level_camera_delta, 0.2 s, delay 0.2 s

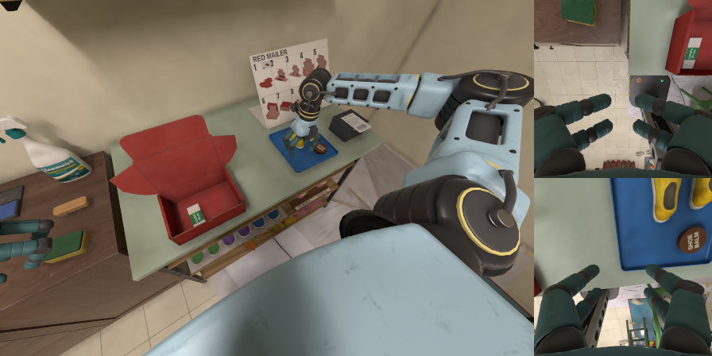R 128 459 449, -1 100 0, 92 1 40, 60, tips 19 -38 131, 19 38 131, -19 38 131, -19 -38 131. L -389 334 52, 0 100 0, 85 0 52, 25, tips 19 20 110, 19 -20 109, -19 -20 109, -19 20 109. Base. Head -32 56. Camera 579, 2 82 57, 100 -3 0

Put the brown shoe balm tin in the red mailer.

R607515587501505498501t500500501i500500500m500500500r500500500 L501500500500500500499i500500500m500500500r500500500 B500500500
